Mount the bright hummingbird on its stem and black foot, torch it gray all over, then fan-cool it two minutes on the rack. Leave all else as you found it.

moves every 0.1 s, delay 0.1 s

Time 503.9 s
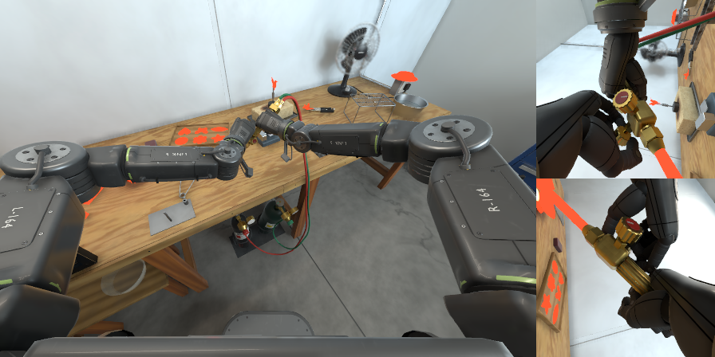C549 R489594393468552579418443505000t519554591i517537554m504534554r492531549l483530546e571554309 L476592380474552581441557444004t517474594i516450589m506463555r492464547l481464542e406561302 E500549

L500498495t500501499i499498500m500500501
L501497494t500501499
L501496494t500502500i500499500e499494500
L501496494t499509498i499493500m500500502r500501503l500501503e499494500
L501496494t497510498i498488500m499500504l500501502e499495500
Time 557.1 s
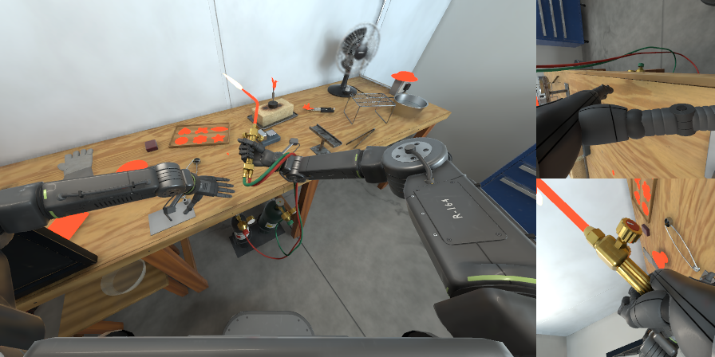C549 R476585358437424487428552546000t519554591i517537554m505533553r492531550l483529546e567566310 L442631347466576555406468487081t589515558i522380581m504371586r485378582l467397572e381565278 E500549

R503518480524507492500 L502498493496484483500
R504519480524507492500 L503497493495484483500
R505519481524507492500e505508498 L504496494495484483500
R505520480524507492500 L506495495495485483500
R505521480524508492500 L507494496496486482500
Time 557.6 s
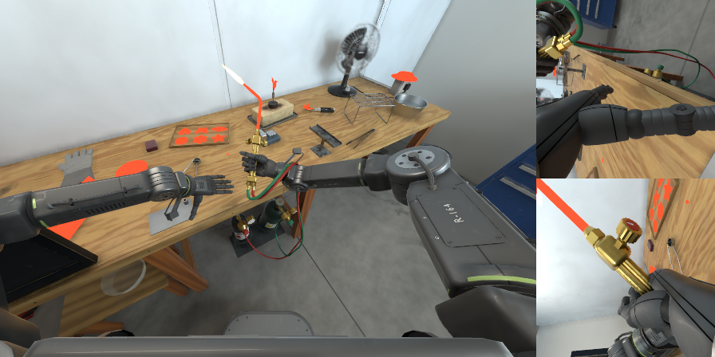C549 R477593351428437471438541566000t519554591i517537554m505533553r492531550l483529546e570570309 L443631345473586543406487467081t589515558i522380581m504371586r485378582l467397572e379567274 E500549

R505522480524508492500 L509493496496486482500
R506523479524508492500 L511491497496487482500
R506524479524508492500 L513490498495487481500
R507524479525508492500 L514488499495488480500
R507526479524508492500 L517486500495489479500
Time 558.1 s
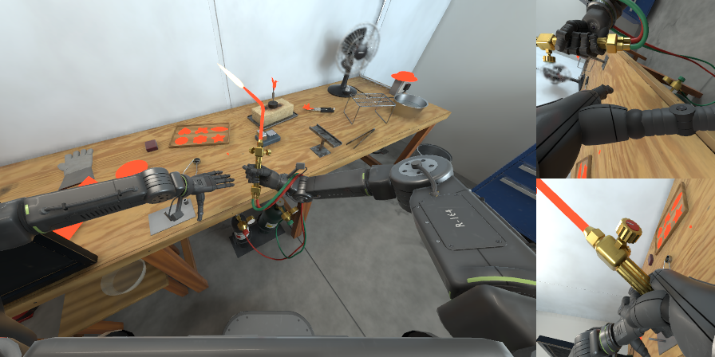C549 R479603343419455462448524582000t519554591i517537554m505533553r492531550l483529546e574574307 L447629343488593534413507450081t589515558i522380581m504371586r485378582l467397572e377568271 E500549

R508526479524508491500 L519483502496490479500
R508528478523508491500 L523481503496491478500
R509529478523509491500 L527478505496492477500
R511531477522510491500 L533475507497496478500
R511532478520510491500 L538473508499500480500e509501516
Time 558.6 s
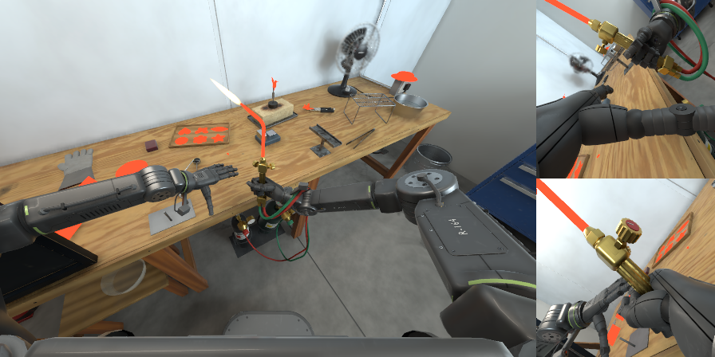C549 R481614336412477459458502591000t519554591i517537554m505533553r492531550l483529546e579580303 L455623344511595528426526438081t589515558i522380581m504371586r485378582l467397572e377570271 E500549

R511528481516509492500 L539473508501504484500e511500519
R509522486511507494500 L535477506503505488500e511500518
R506514491507505496500 L524484504
hold
R501502497
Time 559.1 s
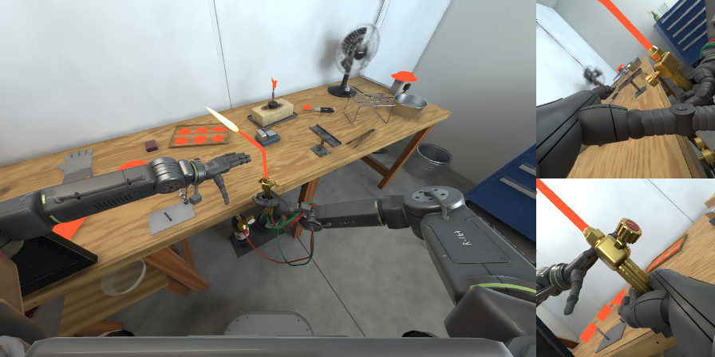C549 R484626330406494466467488594000t519554591i517537554m505533553r492531550l483529546e584587298 L469613348531591528431542441081t589515558i522380581m504371586r485378582l467397572e381571277 E500549

hold
hold
hold
hold
hold
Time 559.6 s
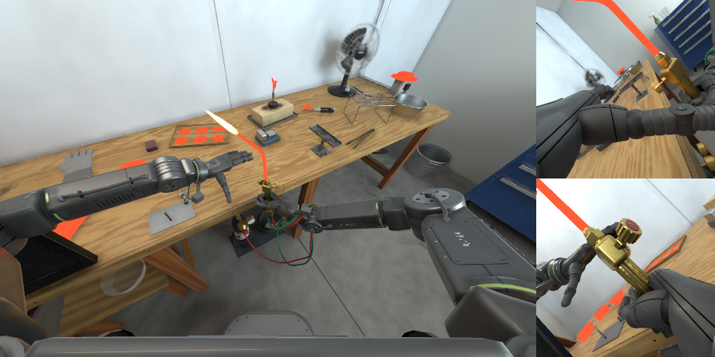C549 R485626329406494466467488594000t519554591i517537554m505533553r492531550l483529546e584587298 L470613348532591528431542441081t589515558i522380581m504371586r485378582l467397572e381571277 E500549

hold
R500503499e497504502 L501503498e501504501
R500509498e497510502 L501510498e501510501
R500519498e497519501 L501519498e501519501
R501527499e497527500 L500528499e501526501
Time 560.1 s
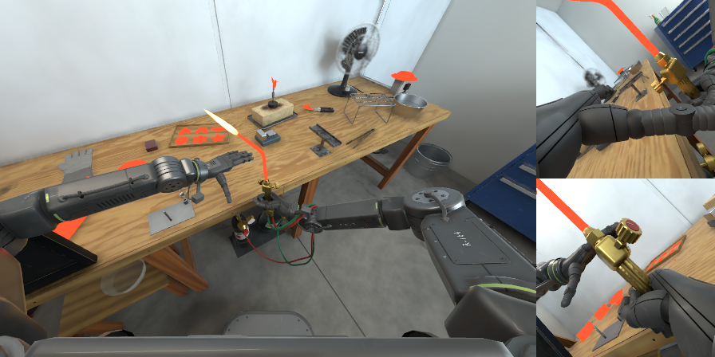C549 R485626329406494466467487594000t519554591i517537554m505533553r492531550l483529546e584587298 L470613348532591528431542441081t589515558i522380581m504371586r485378582l467397572e381571277 E500549

R501530499e497531500 L500531499e501529501
R501531499e497533500 L500531499e501530501
R500529498e498532500 L501529499e501529501
R500528498e498531500 L501528498e501529501
R500527499e499530500 L501527498e501528501
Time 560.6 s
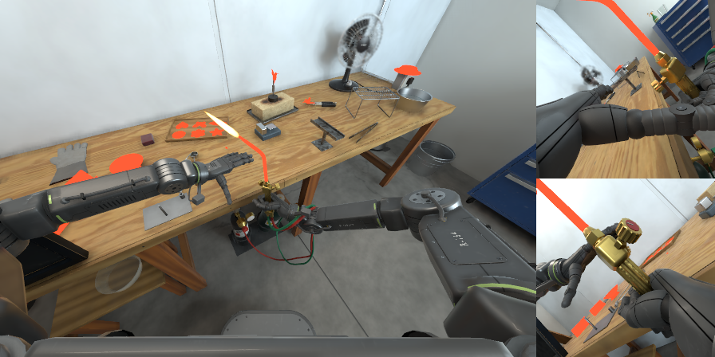C549 R485628329406494467467487594000t519554591i517537554m505533553r492531550l483529546e583587298 L469615348532591528431542441081t589515558i522380581m504371586r485378582l467397572e381571277 E500549

R500527499e499530500 L501527499e501528501
R500526499e499529500 L501526499e501527501
R501524499e499528500 L501525499e501526501
R501524499e499526500 L501524499e501525501
R501521499e500525500 L500522498e500524501
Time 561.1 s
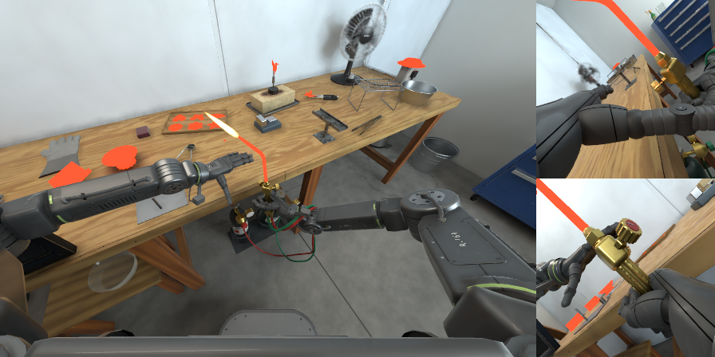C549 R485628329406494467468487594000t519554591i517537554m505533553r492531550l483529546e583588298 L470615348532591528431542441081t589515558i522380581m504371586r485378582l467397572e382572277 E500549

R500516499e502521501 L500516499e500521501
hold
hold
hold
hold
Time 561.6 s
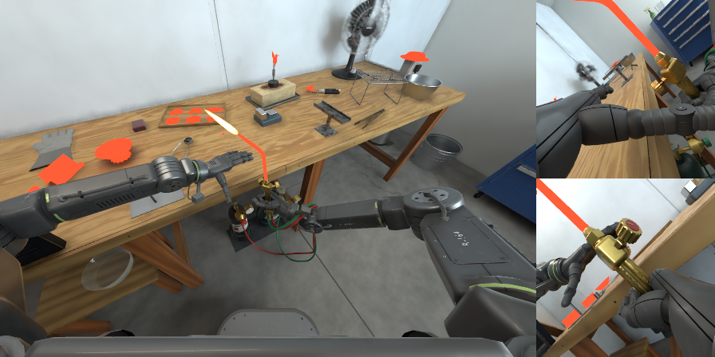C549 R485626329406494467467487594000t519554591i517537554m505533553r492531550l483529546e584586298 L470613348532591528431543441081t589515558i522380581m504371586r485378582l467397572e381571277 E500549

hold
hold
hold
R499501502500501500500 L506505501
R497503506498501499500 L511510503
R496504510497501498500 L516514505500501500500
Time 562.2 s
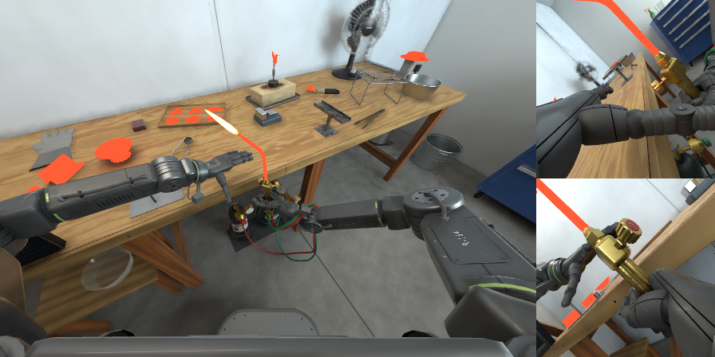C549 R485626330406494467467488594000t519554591i517537554m505533553r492531550l483529546e584586298 L470613348532591528431542441081t589515558i522380581m504371586r485378582l467397572e381571278 E500549

R495505511497501498500 L518515506
R495505512497501498500 L518516507
R495504511497501498500 L517515506
R496503508 L513511504500500500500
hold
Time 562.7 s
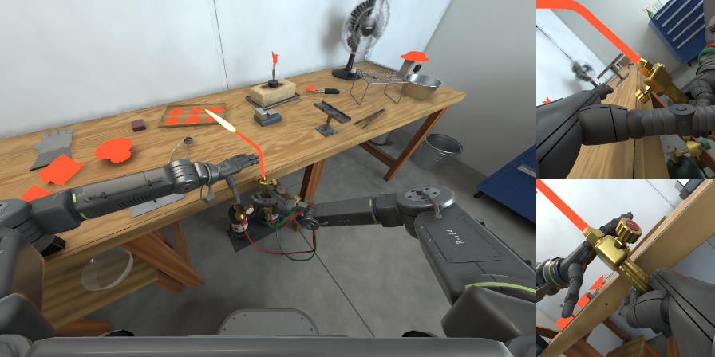C549 R482629334406495468468493594000t519554591i517537554m505533553r492531550l483529546e580587300 L476619351532591527431542442081t589515558i522380581m504371586r485378582l467397572e387577283 E500549

hold
hold
hold
hold
hold
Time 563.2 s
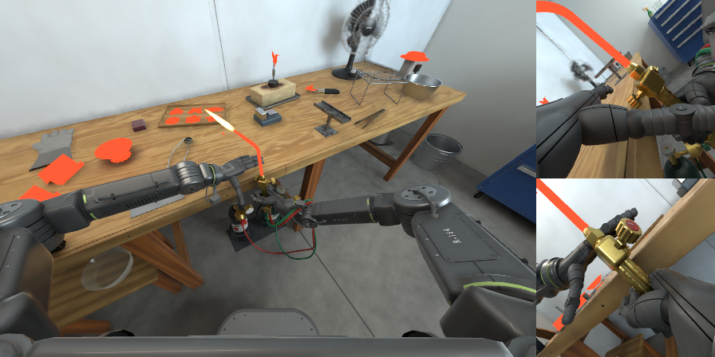C549 R482629335405495468468494595000t519554591i517537554m505533553r492531550l483529546e579587300 L478621351532591527431542441081t589515558i522380581m504371586r485378582l467397572e388578283 E500549

hold
hold
R501499499502500500500
hold
hold
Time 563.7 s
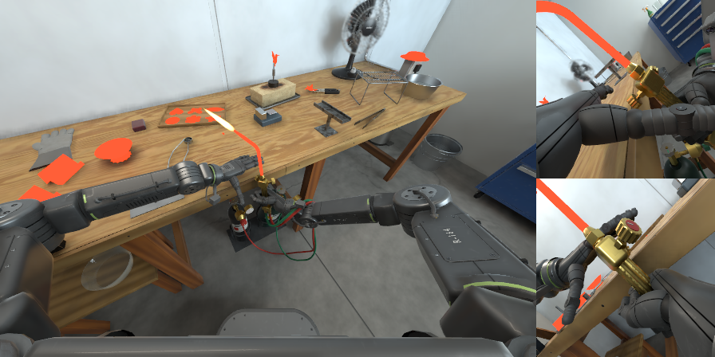C549 R482629335405495468468494595000t519554591i517537554m505533553r492531550l483529546e579587300 L478621351532591527431542441081t589515558i522380581m504371586r485378582l467397572e388578283 E500549

R500499499
hold
hold
R500499500
R499499501
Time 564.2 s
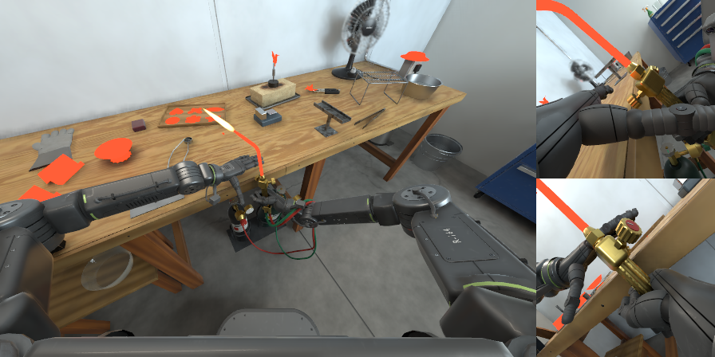C549 R482629335405495468468493595000t519554591i517537554m505533553r492531550l483529546e579587300 L478621351532591527431542441081t589515558i522380581m504371586r485378582l467397572e388578283 E500549

R498499503
R497499504
R497499505
R497499505
R497499505
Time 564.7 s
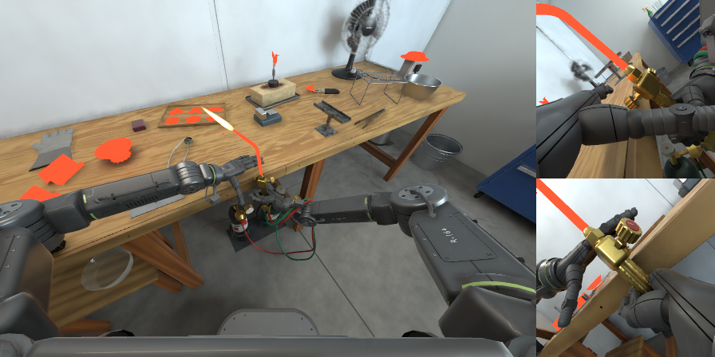C549 R481629337406495468468493594000t519554591i517537554m505533553r492531550l483529546e578587301 L478621351532591527431542441081t589515558i522380581m504371586r485378582l467397572e388578283 E500549

R497498505
R497498506
R497499506
R497499505
hold
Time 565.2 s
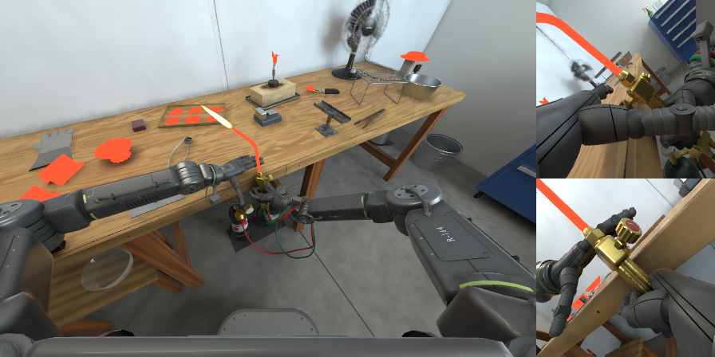C549 R480629339406495468468493594000t519554591i517537554m505533553r492531550l483529546e576587302 L478621351532591527431542441081t589515558i522380581m504371586r485378582l467397572e388578283 E500549

R499499501
hold
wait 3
R500500499
hold
R500501499
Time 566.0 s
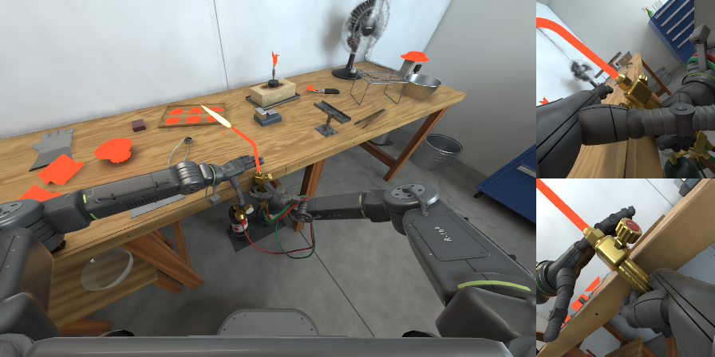C549 R479629340405495468468493595000t519554591i517537554m505533553r492531550l483529546e575587302 L478621351532591527431542441081t589515558i522380581m504371586r485378582l467397572e388578283 E500549

R500501499
R500501499
R500501499
R501501499
R501501499
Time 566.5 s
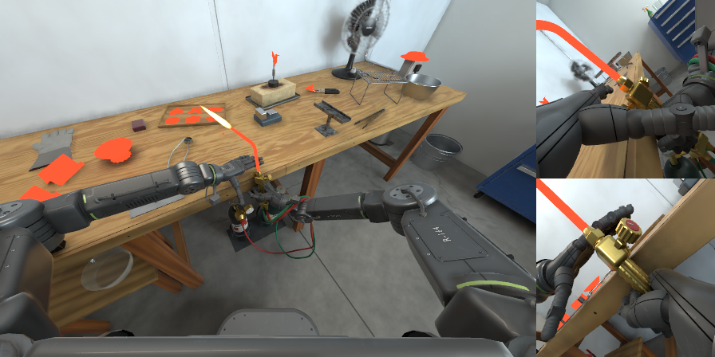C549 R479630340405495468468493595000t519554591i517537554m505533553r492531550l483529546e574588302 L478621351532591527431542441081t589515558i522380581m504371586r485378582l467397572e388578283 E500549

R501501499
R500502499
R500503499
R501499499
hold
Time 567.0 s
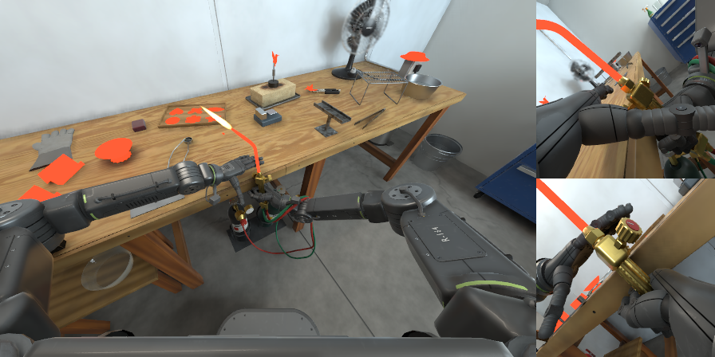C549 R479631340406496468468493594000t519554591i517537554m505533553r492531550l483530546e574588302 L478621352532591527431542441081t589515558i522380581m504371586r485378582l467397572e388578283 E500549

R501498498
hold
hold
hold
L504504500
L508510501
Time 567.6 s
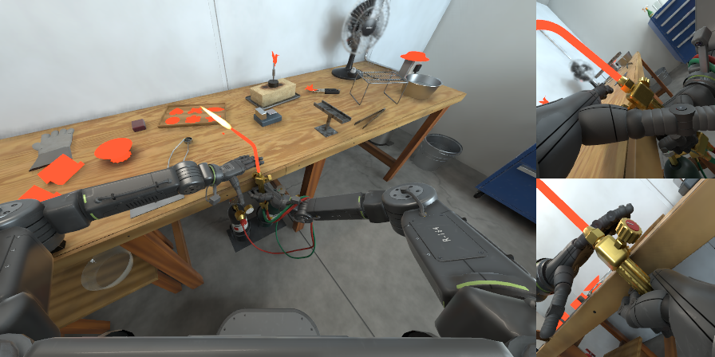C549 R479630340406496468468493594000t519554591i517537554m505533553r492531550l483530546e574588302 L478621351532591527431542441081t589515558i522380581m504371586r485378582l467397572e388578283 E500549

L511515502
L512516503
L509512502
hold
hold
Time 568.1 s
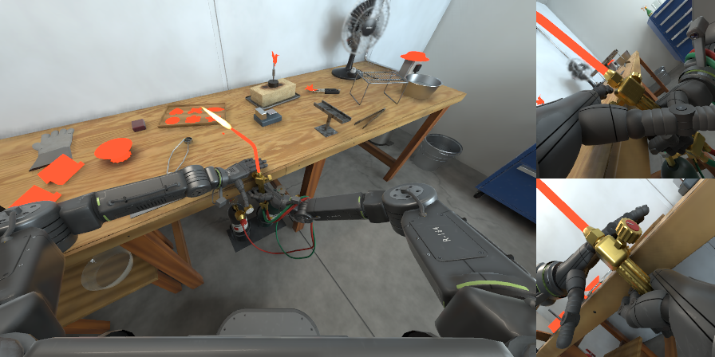C549 R479630340405495468468493594000t519554591i517537554m505533553r492531550l483530546e574588302 L481626353532591527431542441081t589515558i522380581m504371586r485378582l467397572e391582285 E500549

hold
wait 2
L501500499
L501501499
L501502499
L500503499
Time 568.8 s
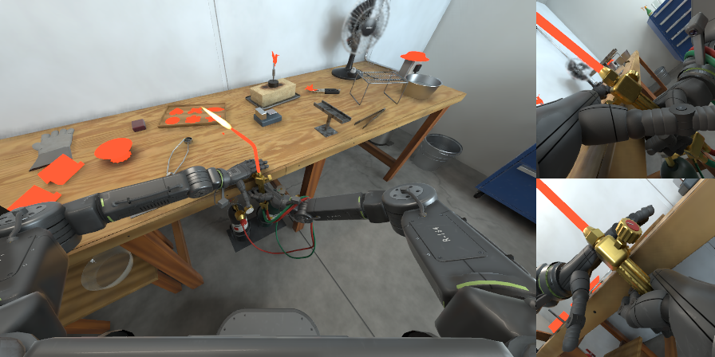C549 R479630340405495468468493594000t519554591i517537554m505533553r492531550l483530546e574588302 L482626353532591527431542441081t589515558i522380581m504371586r485378582l467397572e391582285 E500549

hold
L500502499
L501502499
L501503499
hold
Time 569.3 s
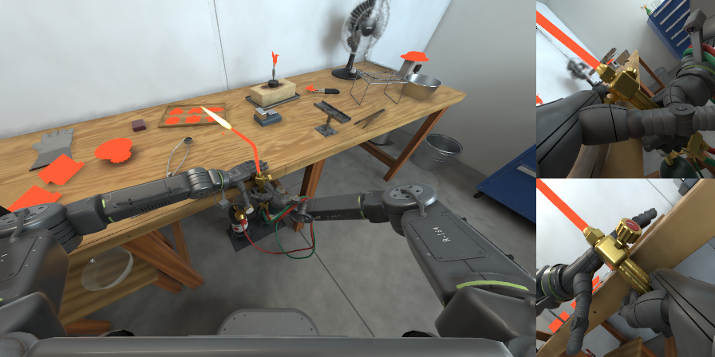C549 R479630340405495468468493594000t519554591i517537554m505533553r492531550l483530546e574588302 L481628353532591527431542441081t589515558i522380581m504371586r485378582l467397572e392583285 E500549

L500503499
hold
L500503499
L500503499
L500504499i500500501
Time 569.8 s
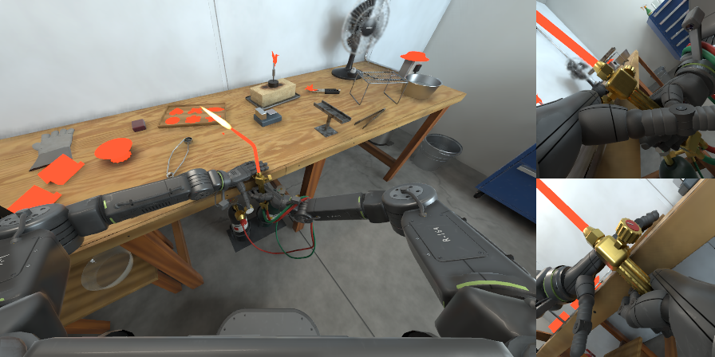C549 R479630340405495468468493594000t519554591i517537554m505533553r492531550l483530546e574588302 L481629353533591527431542441081t589515558i522379580m504371586r485378582l467397572e392584285 E500549

L500499499i500501502
Li500503504
L500500499i500505506
Li501503504
Li501501500
Li501497496
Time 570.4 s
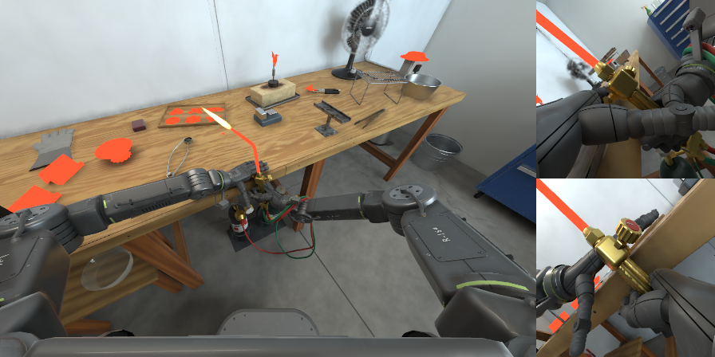C549 R479630340406495468468493594000t519554591i517537554m505533553r492531550l483530546e574588302 L481628353533591527431542441081t589515558i523380582m504371586r485378582l467397572e392583285 E500549

Li500496494
L500501499i499496494
L499500500i499496494
L499499501i499496493
L498499502i499496493
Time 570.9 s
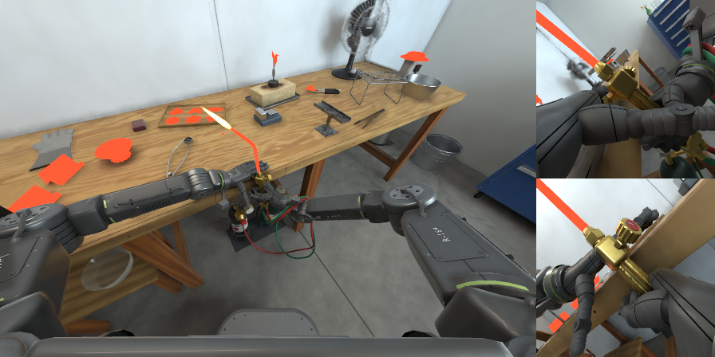C549 R479630340405495468468493594000t519554591i517537554m505533553r492531550l483530546e574588302 L481628353532591527431542441081t589515558i522375576m504371586r485378582l467397572e392583285 E500549

L498501502i500497494
L499503501i502498496
L500505500i502501501
L501506499i502502503
L500507499i501503504
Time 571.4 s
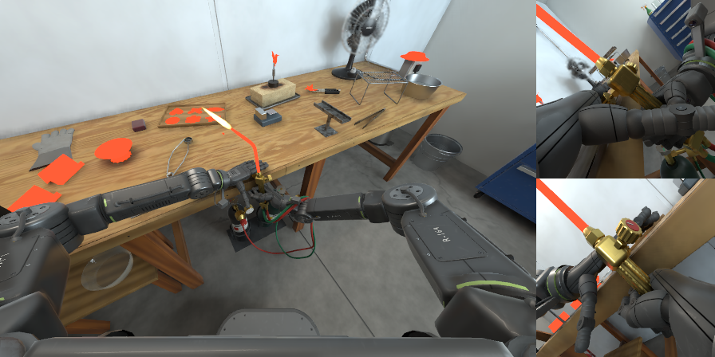C549 R479630340405495468468493595000t519554591i517537554m505533553r492531550l483530546e574588302 L481629354533590527431543442081t589515558i523374574m504371586r485378582l467397572e392583286 E500549

L500509499i501503504
hold
Li500502502
Li500501501
Li499500501
Li499500500
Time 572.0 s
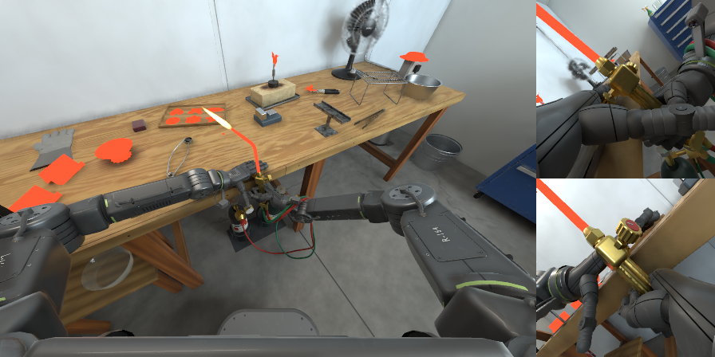C549 R479631340406495468468493594000t519554591i517537554m505533553r492531550l483530546e574588302 L481629354534590528431543442081t589515558i523375575m504371586r485378582l467397572e392583286 E500549

Li499502502
L500507499i500507509
Li500511513
Li501510512
Li502507509
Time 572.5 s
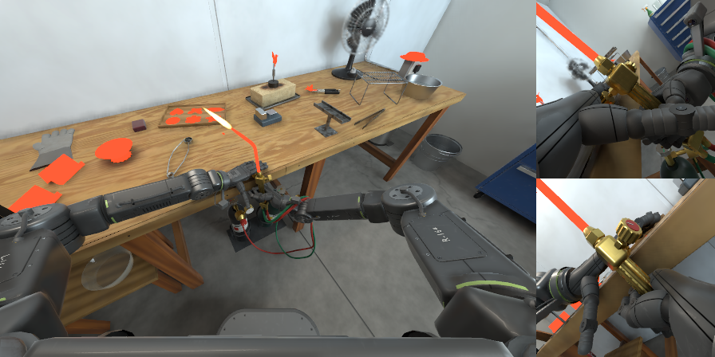C549 R479630340406495468468493594000t519554591i517537554m505533553r492531550l483530546e574588302 L481630354534590528431544442081t589515558i522378579m504371586r485378582l467397572e392584286 E500549

hold
L500509499500500501500
L501511499502500499500
L501513500503500498500i499505506
L501515500503500497500
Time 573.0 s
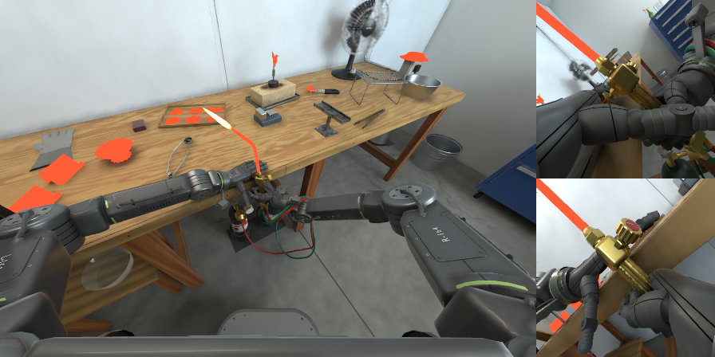C549 R479630340406495468468493594000t519554591i517537554m505533553r492531550l483530546e574588302 L481629355535589529432545442081t589515558i524379580m504371586r485378582l467397572e392584286 E500549

L502516500503500497500i498505506
L502517500503500497500i498506507
L501518500503500498500i499507508
Li501507509
Li503508509
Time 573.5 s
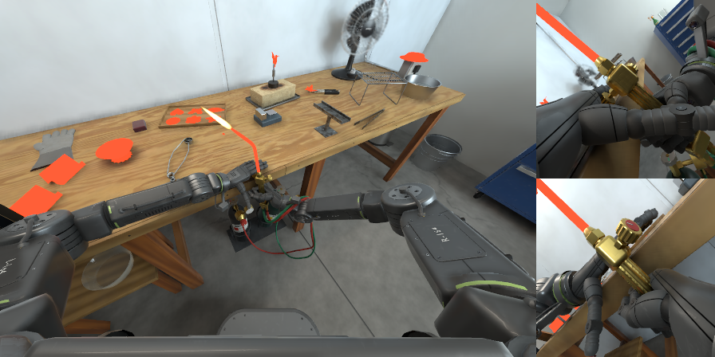C549 R479631341406495467468493594000t519554591i517537554m505533553r492531550l483529546e574588303 L482630356539586532434551444081t589515558i521378579m504371586r485378582l467397572e392587285 E500549

Li504509510
Li505512512
Li505513512
Li503513512
Li501509509
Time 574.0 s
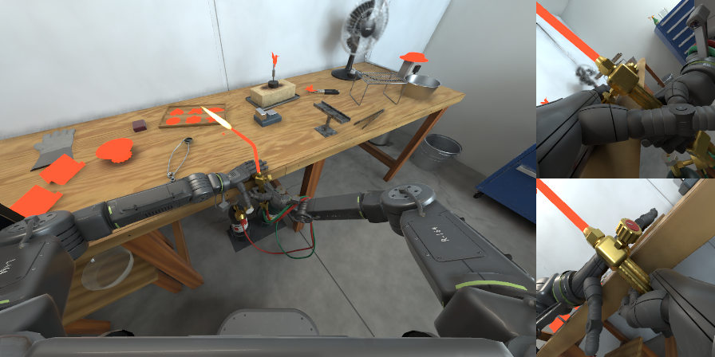C549 R479631341406495467468493594000t519554591i517537554m505533553r492531550l483530546e574588303 L482630356539586532434551444081t589515558i525382583m504371586r485378582l467397572e392587285 E500549

Li498505506
Li496504506
Li495504505
L500518499500500501500i496505506
L499517499499499502500i499508509
L499517499498499504500i503510511
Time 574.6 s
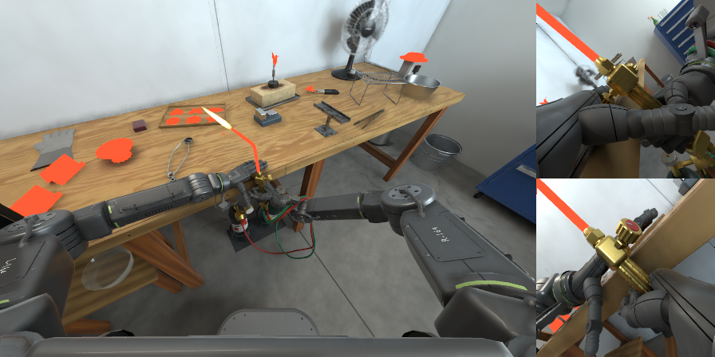C549 R479631341406495467468493594000t519554591i517537554m505533553r492531550l483529546e574588303 L482630356539586532434551444081t589515558i519377579m504371586r485378582l467397572e392587285 E500549

L498516498497499505500i506512513
L497516498496500506500i508513512
L497516497495500507500i507513512
hold
Li501507507
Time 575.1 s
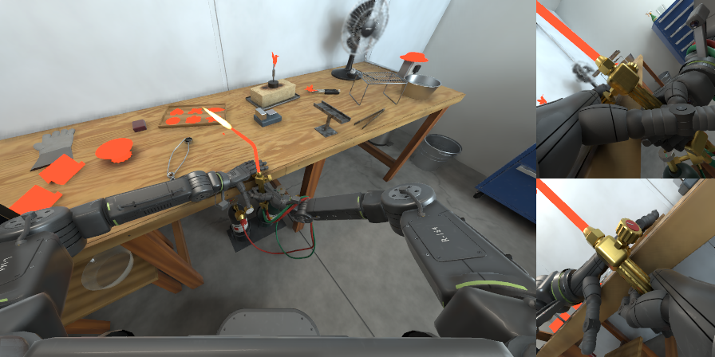C549 R479630341406495467468493594000t519554591i517537554m505533553r492531550l483530546e574588303 L481630355536589529433546442081t589515558i527382583m504371586r485378582l467397572e392584286 E500549

Li496504506
L499516498499500504500i492504506
Li490504505
Li491509510
Li496510511
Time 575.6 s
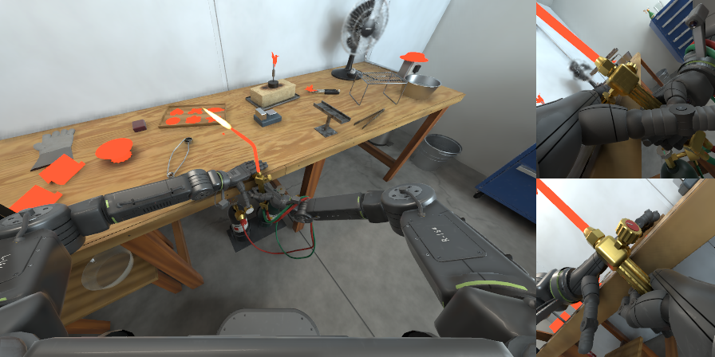C549 R479630341406495467468493594000t519554591i517537554m505533553r492531550l483529546e574588303 L481629355535589528432545442081t589515558i520376577m504371586r485378582l467397572e392584286 E500549

Li503508510
L498518499i510506508
Li512504505
Li512504503
L499518498i509505504
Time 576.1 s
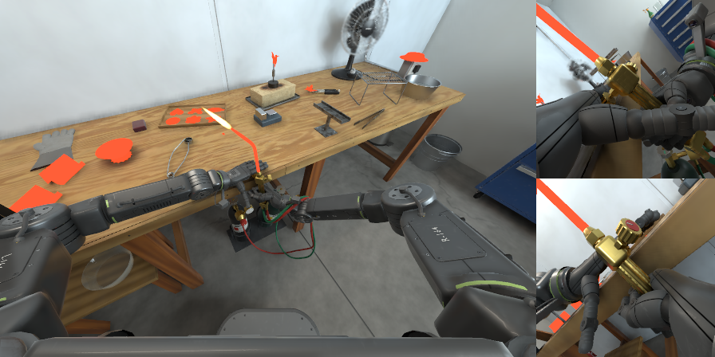C549 R479630341406495467468493594000t519554591i517537554m505533553r492531550l483529546e574588303 L481630355535590528432545442081t589515558i526375575m504371586r485378582l467397572e392584286 E500549

L500519498i504505507
Li497505508
Li490507510
Li487510513
Li487510512
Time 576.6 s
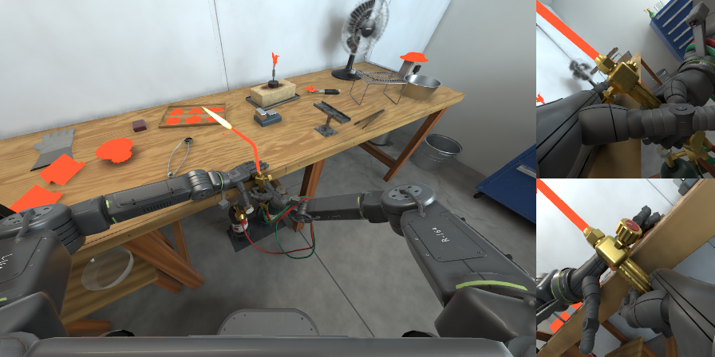C549 R479630341406495468468493594000t519554591i517537554m505533553r492531550l483529546e574588303 L481630355535589528432545442081t589515558i525373573m504371586r485378582l467397572e392584286 E500549

Li492511512
Li500510512
Li509509511
Li511507509
Li511506508
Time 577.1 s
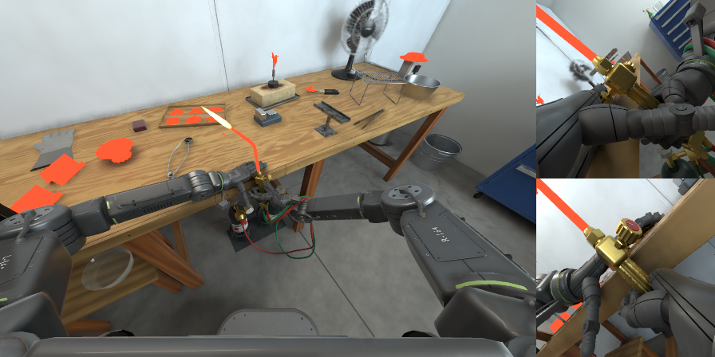C549 R479630341406495467468494594000t519554591i517537554m505533553r492531550l483529546e574588303 L481630355535589529432545442081t589515558i520377577m504371586r485378582l467397572e392584286 E500549

Li511505506
Li509505506
Li503506508
R501499500 L502517499i496508511
L503517499i489509513
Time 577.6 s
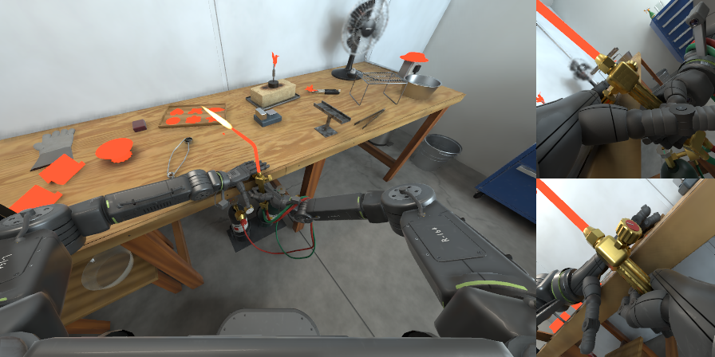C549 R479630341406495468468493594000t519554591i517537554m505533553r492531550l483530546e574588303 L481630355535589528432545442081t589515558i530373571m504371586r485378582l467397572e392584286 E500549

R502499501 L504517500i487510513
L504517501i487511512
L504517502i493511512
R502500502 L504517503i501510511
L505517503i510507509
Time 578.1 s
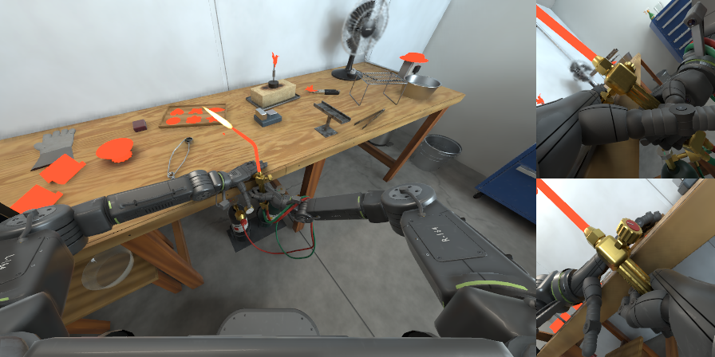C549 R480630341406495467468494594000t519554591i517537554m505533553r492531550l483529546e574588303 L482630356535589529432546443081t589515558i514377577m503372586r485378582l467397572e393585287 E500549

Li511504507
Li511505507
Li511506506
Li508509510
Li503508509
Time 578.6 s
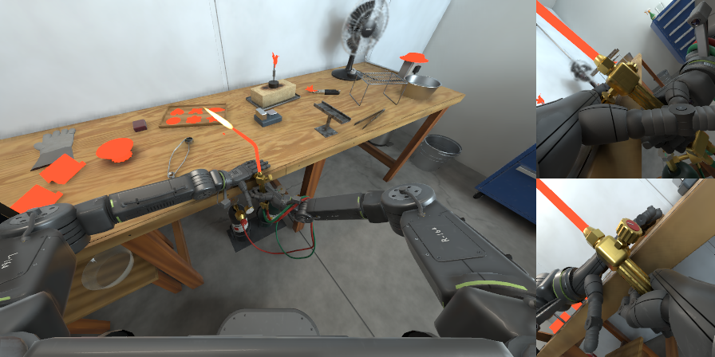C549 R480630341406495468468493595000t519554591i517537554m505533553r492531550l483529546e574588303 L483630356536589529433546442081t589515558i527377578m504371586r485378582l467397572e394585287 E500549

Li495507509
Li488509511
Li487510510
Li487511510
Li493510509
